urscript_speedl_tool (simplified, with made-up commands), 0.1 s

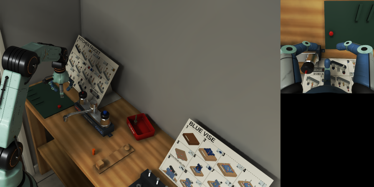R -331 1002 1173, 1 100 -1, -22 1 97, 53, tips 0 -35 136, 30 17 136, -30 18 136. Base. Camera 1125, 7 63 77, 99 -11 0

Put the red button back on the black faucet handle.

speedl(in_tool([0.067, 0.014, 0.165, 0.00, 0.00, 0.00]), a=5)
rq_move(160)
set_thumb([0.000, 0.000, 0.000])
set_index([0.000, 0.000, 0.000])
set_middle([0.000, 0.000, 0.000])
set_base([0.000, 0.000, 0.00])
